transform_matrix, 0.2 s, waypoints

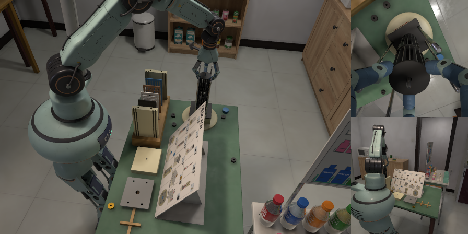R 490 297 287, -1 1 -100, 86 51 -1, 49, tips 0 -32 146, 28 15 146, -28 16 146. Base. Camera 475 -725 1041, -8 69 -72, 99 14 3
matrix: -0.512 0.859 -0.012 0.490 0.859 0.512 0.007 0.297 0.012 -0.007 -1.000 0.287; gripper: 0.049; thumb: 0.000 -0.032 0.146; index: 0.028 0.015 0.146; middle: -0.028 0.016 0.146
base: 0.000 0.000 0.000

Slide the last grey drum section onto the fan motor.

matrix: -0.512 0.859 -0.011 0.490 0.859 0.512 0.007 0.297 0.012 -0.006 -1.000 0.286; gripper: 0.035; thumb: 0.000 -0.033 0.146; index: 0.027 0.015 0.146; middle: -0.027 0.016 0.146
